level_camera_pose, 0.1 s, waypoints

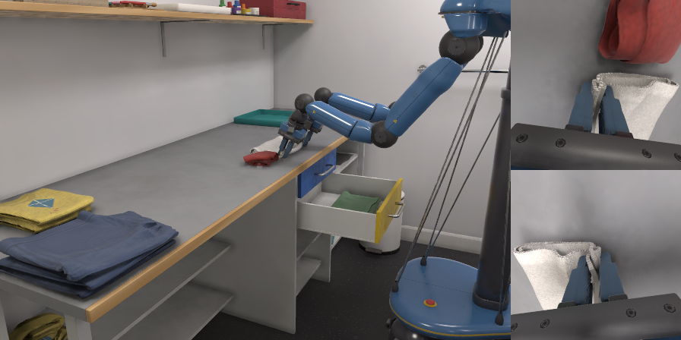R 201 453 1906, -35 92 18, 82 39 -42, 16. L 105 454 1723, -35 92 18, -82 -39 42, 14. Base. Camera 1273, -1 29 96, 100 2 0
R550613726465592518582539458016 L526614681465592518418461542014 B500500500

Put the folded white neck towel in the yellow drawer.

R550614727465592518582540458015 L526614681465592519418460542013
